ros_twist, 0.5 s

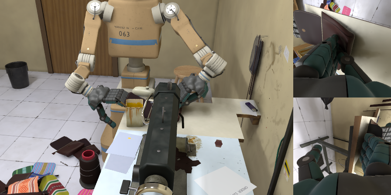R 638 29 725, 0 81 -58, 1 58 81, 139, tips 0 -84 180, 43 81 183, 14 81 183, -14 81 183, -43 81 183. L 639 307 781, 16 -59 -79, -19 77 -61, 0, tips 0 -15 183, 43 -22 197, 14 -23 197, -14 -23 197, -43 -22 197. Camera 1755 302 1419, -88 -11 -47, -13 99 0

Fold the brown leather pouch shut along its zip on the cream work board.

right_twist: {linear: {x: 0.002, y: 0.127, z: 0.036}, angular: {x: 0.06, y: 0.00, z: -0.01}}
right_gripper: {position: 0.140}
right_thumb: {thumb_x: 0.000, thumb_y: 0.000, thumb_z: 0.000}
right_index: {index_x: 0.000, index_y: 0.000, index_z: 0.000}
right_middle: {middle_x: 0.000, middle_y: 0.000, middle_z: 0.000}
right_ring: {ring_x: 0.000, ring_y: 0.000, ring_z: 0.000}
right_little: {little_x: 0.000, little_y: 0.000, little_z: 0.000}
left_twist: {linear: {x: -0.001, y: 0.000, z: 0.002}, angular: {x: 0.00, y: 0.00, z: 0.00}}
left_gripper: {position: 0.000}
left_thumb: {thumb_x: 0.000, thumb_y: 0.000, thumb_z: 0.000}
left_index: {index_x: 0.000, index_y: 0.000, index_z: 0.000}
left_middle: {middle_x: 0.000, middle_y: 0.000, middle_z: 0.000}
left_ring: {ring_x: 0.000, ring_y: 0.004, ring_z: -0.004}
left_little: {little_x: 0.000, little_y: 0.000, little_z: 0.000}
